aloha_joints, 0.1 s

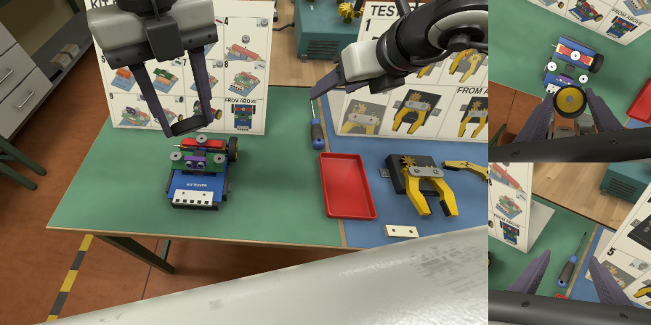R joints 83 71 -75 129 -116 78 57, 491 -278 161, 58 3 -82, 5 -100 0, 72. L joints 101 17 -82 91 -74 101 92, 418 25 202, -8 -3 -100, 26 -97 1, 59. Torso joints 366. Base. Head -11 56. Camera 140 -14 471, 55 -11 -83, -20 -98 0
[1.757, 0.295, -1.424, 1.580, -1.298, 1.756, 1.598, 0.46, 1.457, 1.235, -1.316, 2.259, -2.018, 1.362, 0.992, 0.56, 0.366, 0.000, 0.000, 0.000, -0.200, 0.977]

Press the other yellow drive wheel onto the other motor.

[1.677, 0.383, -1.427, 1.475, -1.232, 1.737, 1.672, 0.38, 1.457, 1.235, -1.316, 2.259, -2.018, 1.362, 0.992, 0.56, 0.366, 0.000, 0.000, -0.001, -0.200, 0.977]
